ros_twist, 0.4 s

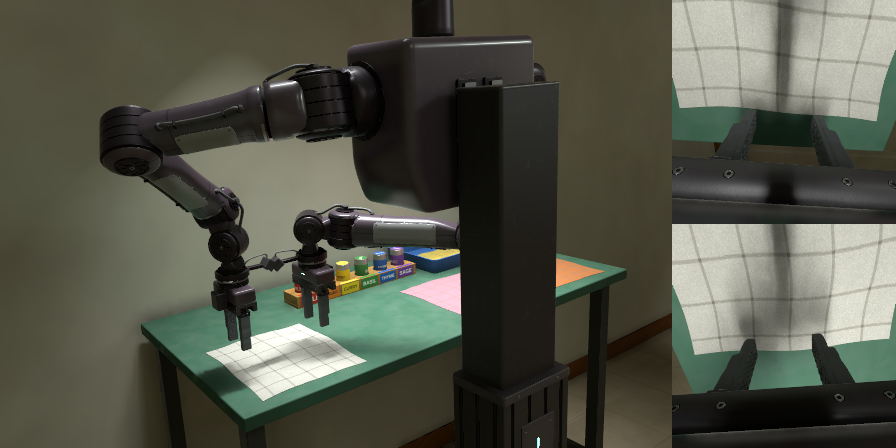R 372 84 894, 0 0 -100, 100 0 0, 55. L 371 275 897, 0 0 -100, -100 1 0, 55. Base. Camera -750 747 1412, 82 -53 -23, -56 -83 -6

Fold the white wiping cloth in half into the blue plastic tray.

right_twist: {linear: {x: 0.013, y: -0.021, z: -0.077}, angular: {x: 0.00, y: 0.00, z: 0.02}}
right_gripper: {position: 0.055}
left_twist: {linear: {x: 0.010, y: -0.019, z: -0.080}, angular: {x: 0.00, y: -0.01, z: 0.03}}
left_gripper: {position: 0.055}
cmd_vel: {linear: {x: 0.000, y: 0.000}, angular: {z: 0.000}}
